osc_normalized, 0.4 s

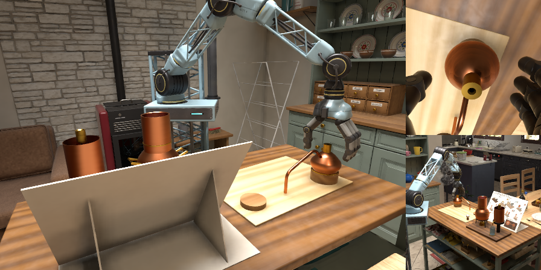R 469 656 130, 0 1 -100, 65 76 0, 120, tips 0 -73 176, 30 70 178, 0 71 178, -30 70 178. Camera 1348 330 436, -95 -13 -28, -12 99 -3

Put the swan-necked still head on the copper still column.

[-0.002, -0.003, -0.252, 0.000, 0.000, 0.000, -0.51, 0.000, 0.023, 0.003, 0.000, -0.017, 0.002, 0.000, -0.012, 0.005, 0.000, -0.020, 0.003]
